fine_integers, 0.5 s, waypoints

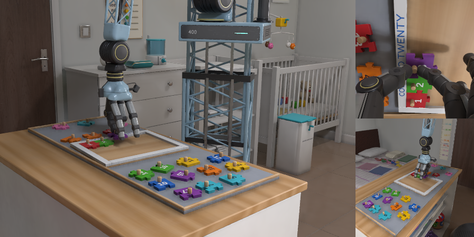R 558 -233 65, 0 0 -100, 59 81 0, 6, tips 0 -16 175, 30 95 176, 0 13 178, -30 95 176. Base. Camera 1973 451 480, -93 -29 -24, -30 95 1
55848,-23292,6479,9663,29887,-24,635,0,-1637,17522,3034,9498,17605,0,1328,17789,-3034,9499,17604,0,0,0

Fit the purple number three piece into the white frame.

55925,-23409,5571,9804,29843,-20,0,0,-997,17234,3034,9459,17622,0,133,17292,-3034,9459,17622,7,0,-4
